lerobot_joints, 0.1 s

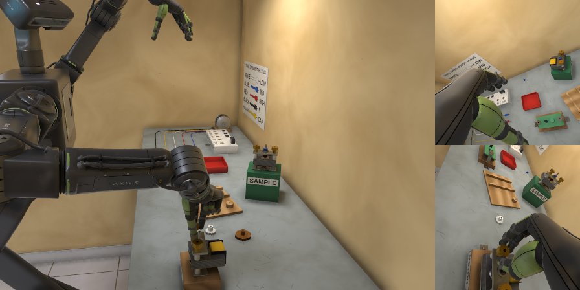R joints 56 92 -62 98 126 -62 -62, 389 -414 116, 0 6 -100, 53 85 5, 13, tips 15 31 124, 24 61 126, 6 57 125, -11 43 56, -22 42 51. L joints 143 19 -89 81 102 -103 69, 424 56 515, 0 0 -100, -99 -14 0, 96, tips 15 12 123, 21 -106 124, 4 -106 125, -13 -107 122, -28 -104 102. Torso joints 429. Base. Camera 233 -1060 530, 28 91 -32, 96 -29 2
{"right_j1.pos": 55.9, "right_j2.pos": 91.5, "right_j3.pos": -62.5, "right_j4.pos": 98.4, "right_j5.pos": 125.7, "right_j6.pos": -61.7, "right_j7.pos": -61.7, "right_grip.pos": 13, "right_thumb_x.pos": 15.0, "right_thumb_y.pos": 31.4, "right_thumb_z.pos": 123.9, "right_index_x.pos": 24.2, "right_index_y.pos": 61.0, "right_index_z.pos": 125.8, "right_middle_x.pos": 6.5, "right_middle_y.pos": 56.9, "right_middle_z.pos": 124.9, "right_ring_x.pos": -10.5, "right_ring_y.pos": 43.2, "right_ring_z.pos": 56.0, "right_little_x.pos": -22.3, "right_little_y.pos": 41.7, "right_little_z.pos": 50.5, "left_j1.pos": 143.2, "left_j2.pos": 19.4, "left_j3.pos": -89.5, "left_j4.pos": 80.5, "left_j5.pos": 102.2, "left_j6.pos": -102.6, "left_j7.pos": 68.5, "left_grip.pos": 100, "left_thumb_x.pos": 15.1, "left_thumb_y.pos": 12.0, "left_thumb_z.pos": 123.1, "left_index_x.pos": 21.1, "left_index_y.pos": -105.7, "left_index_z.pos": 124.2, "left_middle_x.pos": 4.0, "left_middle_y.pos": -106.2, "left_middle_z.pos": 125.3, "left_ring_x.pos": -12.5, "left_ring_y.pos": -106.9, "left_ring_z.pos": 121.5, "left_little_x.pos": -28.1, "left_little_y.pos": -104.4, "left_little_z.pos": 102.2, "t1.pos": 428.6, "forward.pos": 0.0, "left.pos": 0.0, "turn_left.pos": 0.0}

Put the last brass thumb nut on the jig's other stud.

{"right_j1.pos": 53.6, "right_j2.pos": 97.0, "right_j3.pos": -63.4, "right_j4.pos": 106.2, "right_j5.pos": 120.3, "right_j6.pos": -48.5, "right_j7.pos": -44.9, "right_grip.pos": 0, "right_thumb_x.pos": 17.0, "right_thumb_y.pos": 36.0, "right_thumb_z.pos": 122.9, "right_index_x.pos": 22.9, "right_index_y.pos": 54.8, "right_index_z.pos": 123.9, "right_middle_x.pos": 6.3, "right_middle_y.pos": 54.4, "right_middle_z.pos": 123.9, "right_ring_x.pos": -10.7, "right_ring_y.pos": 43.4, "right_ring_z.pos": 56.0, "right_little_x.pos": -21.3, "right_little_y.pos": 41.7, "right_little_z.pos": 51.5, "left_j1.pos": 143.2, "left_j2.pos": 19.3, "left_j3.pos": -89.5, "left_j4.pos": 80.5, "left_j5.pos": 102.2, "left_j6.pos": -102.6, "left_j7.pos": 68.5, "left_grip.pos": 100, "left_thumb_x.pos": 15.1, "left_thumb_y.pos": 12.0, "left_thumb_z.pos": 123.1, "left_index_x.pos": 21.1, "left_index_y.pos": -105.7, "left_index_z.pos": 124.2, "left_middle_x.pos": 4.0, "left_middle_y.pos": -106.2, "left_middle_z.pos": 125.3, "left_ring_x.pos": -12.5, "left_ring_y.pos": -106.9, "left_ring_z.pos": 121.5, "left_little_x.pos": -28.1, "left_little_y.pos": -104.4, "left_little_z.pos": 102.2, "t1.pos": 428.6, "forward.pos": 0.0, "left.pos": 0.0, "turn_left.pos": 0.0}
